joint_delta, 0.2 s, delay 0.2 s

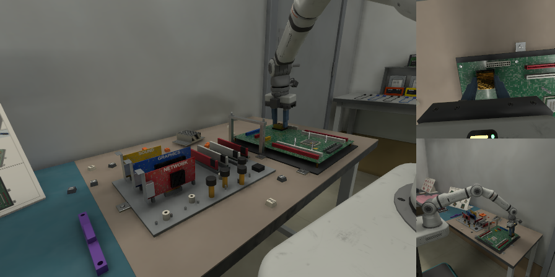R joints 34 63 62 -8 50 54, 640 -421 42, 2 -13 -99, -99 -12 0, 37. Torso joints 514. Base. Camera 83 274 268, 81 -50 -32, -54 -84 -3

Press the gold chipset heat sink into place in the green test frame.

R501516490501496499463 B500500500
